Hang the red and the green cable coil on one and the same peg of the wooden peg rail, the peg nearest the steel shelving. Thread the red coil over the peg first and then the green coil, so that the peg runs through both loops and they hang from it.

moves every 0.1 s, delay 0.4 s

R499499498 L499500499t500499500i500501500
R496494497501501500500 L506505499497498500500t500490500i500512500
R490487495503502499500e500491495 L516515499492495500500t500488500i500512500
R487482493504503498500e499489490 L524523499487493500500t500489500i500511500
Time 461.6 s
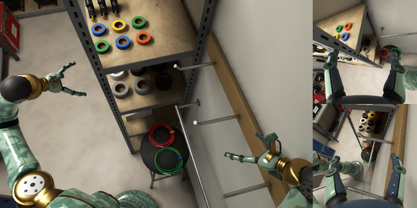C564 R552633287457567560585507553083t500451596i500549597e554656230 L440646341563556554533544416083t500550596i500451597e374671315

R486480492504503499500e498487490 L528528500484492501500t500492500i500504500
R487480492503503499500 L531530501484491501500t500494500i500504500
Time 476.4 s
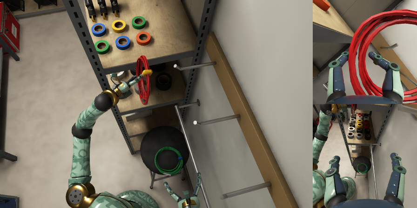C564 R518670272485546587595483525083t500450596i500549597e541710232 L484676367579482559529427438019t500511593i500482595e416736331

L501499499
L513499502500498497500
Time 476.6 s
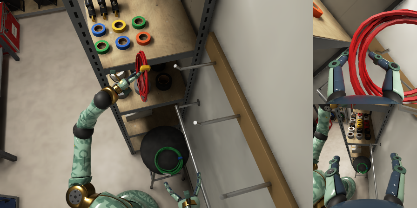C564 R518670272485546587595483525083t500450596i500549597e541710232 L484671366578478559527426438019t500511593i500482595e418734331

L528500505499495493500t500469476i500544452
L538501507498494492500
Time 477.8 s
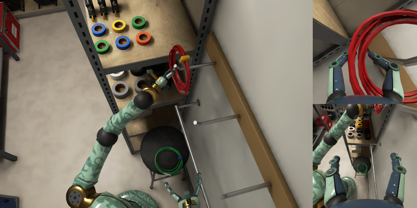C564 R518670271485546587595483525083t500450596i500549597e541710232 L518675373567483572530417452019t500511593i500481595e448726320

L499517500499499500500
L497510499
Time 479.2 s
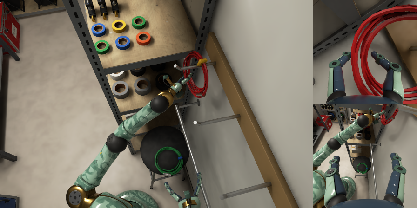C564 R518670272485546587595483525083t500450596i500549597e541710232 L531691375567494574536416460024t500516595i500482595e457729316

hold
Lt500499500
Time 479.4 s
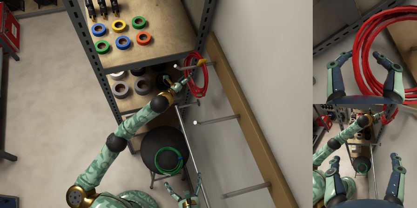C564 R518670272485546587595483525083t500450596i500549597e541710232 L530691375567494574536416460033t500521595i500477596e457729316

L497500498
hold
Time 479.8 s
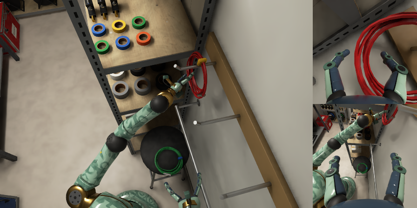C564 R518670271485546587595483525083t500450596i500549597e541710232 L530691375567494574536416460053t500532596i500469597e457729316

hold
hold
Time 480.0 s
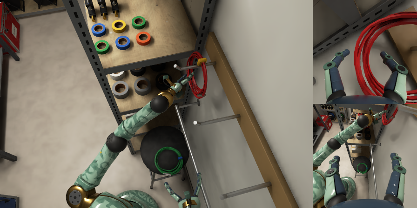C564 R518670271485546587595483525083t500450596i500549597e541710232 L530691375567494574536416460052t500532596i500469597e456729316

L484498495e483504514
L470497491
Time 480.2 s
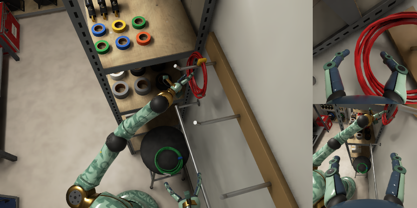C564 R518670271485546587595483525083t500450596i500549597e541710232 L530691375567494574536416460052t500532596i500469597e456729316

L457501489501501500500
L452508486
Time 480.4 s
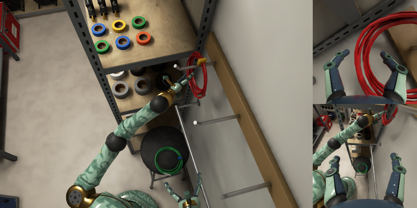C564 R518670271485546587595483525083t500450596i500549597e541710232 L530691375567494574536416460052t500532596i500469597e456729317

L462525486501504505500
L478541487502508511500
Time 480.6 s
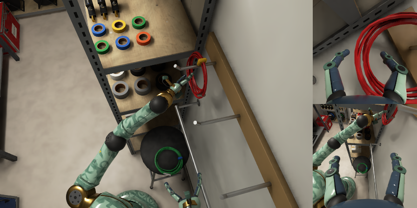C564 R519670271485546587595483525083t500450596i500549597e541710232 L528690374567494574536416460052t500532596i500469597e453730319

L491547490503511514500
L498548491503511515500
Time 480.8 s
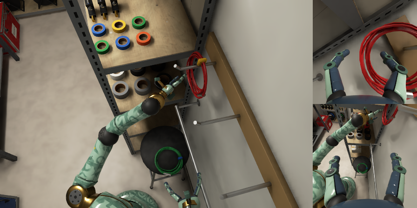C564 R518670272485546587595483525083t500450596i500549597e541710232 L520691372567493574536416459052t500532596i500469597e444733326

L502549492503511515500
L503549492503511515500
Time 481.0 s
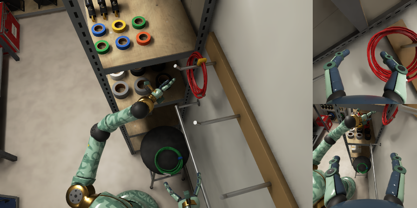C564 R518670271485546587595483525083t500450596i500549597e541710232 L511696369569495572537417458052t500532596i500469597e434739331

L502549492503511515500
L502549492503511515500
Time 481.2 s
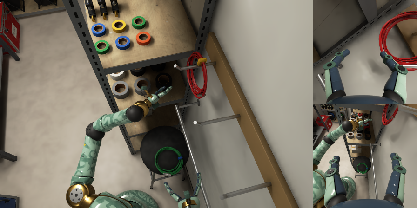C564 R518670272485546587595483525083t500450596i500549597e541710232 L509706367575501566542422453052t500532596i500469597e427745333

L502550492502511515500
L501551491503511515500
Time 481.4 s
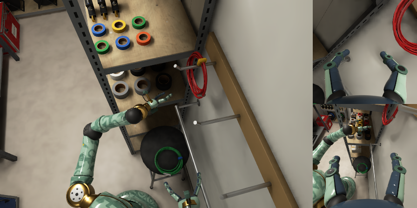C564 R518670272485546587595483525083t500450596i500549597e541710232 L509717365579508560547429448052t500532596i500469597e423749334

L500551491503511515500
L500551490503511515500
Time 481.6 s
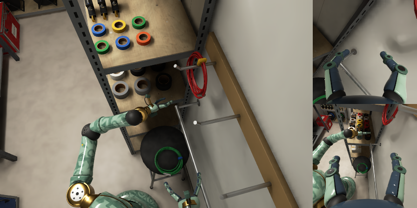C564 R518670272485546587595483525083t500450596i500549597e541710232 L510728364583516554550435443052t500532596i500469597e420753334

L500552490503511515500e495510499
L500552490503511514500e497509499
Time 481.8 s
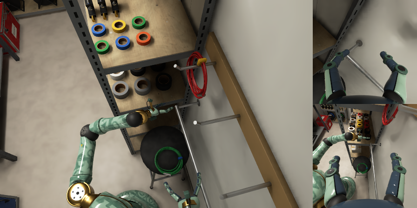C564 R518670272485546587595483525083t500450596i500549597e541710232 L511739362585525547552442437052t500532596i500469597e418756334

L499551490503511514500
L499552489504511514500
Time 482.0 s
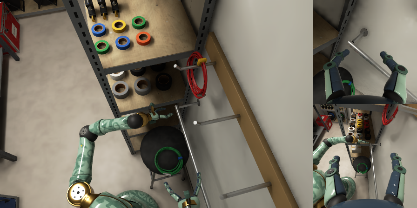C564 R518670272485546587595483525083t500450596i500549597e541710232 L511751360585533541553450432052t500532596i500469597e416759334

L500552488504510514500
L500552488503510514500
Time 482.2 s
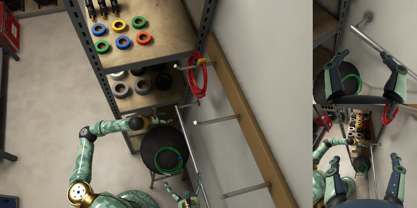C564 R518670272485546587595483525083t500450596i500549597e541710232 L511762358584542535552457426052t500532596i500469597e415761334

L500551488503510514500
L500551487504510514500
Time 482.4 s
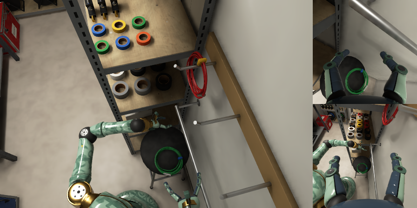C564 R518670272485546587595483525083t500450596i500549597e541710232 L511774356582550529550464421052t500532596i500469597e415764334

L500552487504510514500
L501551487504510514500
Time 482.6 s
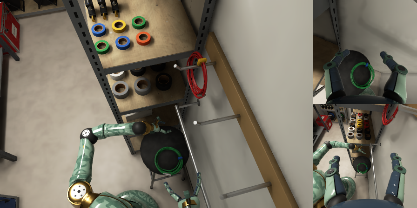C564 R518670272485546587595483525083t500450596i500549597e541710232 L511786354578558524547472416052t500532596i500469597e415767334

L501551487504510514500
L501550488504510514500
